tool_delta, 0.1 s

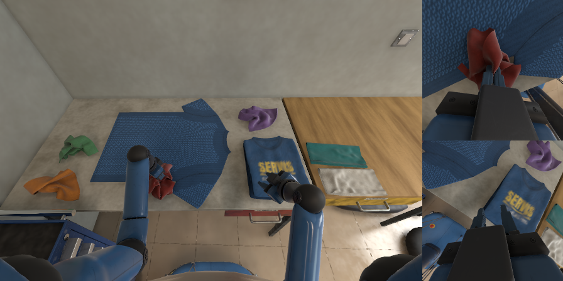R 206 650 322, -21 76 61, 69 -32 65, 36. L -237 789 415, 11 98 15, 81 0 -59, 6. Base. Head 0 52. Camera 1650, 0 78 62, 100 0 0

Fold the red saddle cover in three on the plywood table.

R500500500 L507500477500506500497 E499500
